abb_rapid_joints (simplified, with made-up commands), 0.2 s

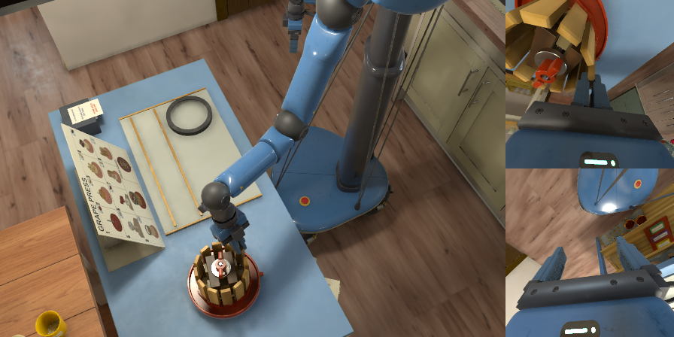R joints 0 -43 132 0 -89 0, 176 -215 909, 0 0 -100, 0 100 0, 94. L joints 54 21 81 -20 -99 79, 309 657 961, -25 23 -94, -69 -72 1, 10. Torso joints 802. Base. Camera 207 1213 2355, 5 -51 -86, -100 -7 -2
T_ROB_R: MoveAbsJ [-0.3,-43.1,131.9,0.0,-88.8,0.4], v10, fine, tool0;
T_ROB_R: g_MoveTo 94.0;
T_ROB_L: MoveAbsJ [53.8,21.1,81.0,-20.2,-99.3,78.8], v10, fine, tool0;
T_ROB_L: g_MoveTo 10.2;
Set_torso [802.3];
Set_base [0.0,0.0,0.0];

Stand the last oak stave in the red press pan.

T_ROB_L: MoveAbsJ [53.8,20.9,78.7,-20.0,-96.8,79.7], v80, fine, tool0;
T_ROB_L: g_MoveTo 0.0;
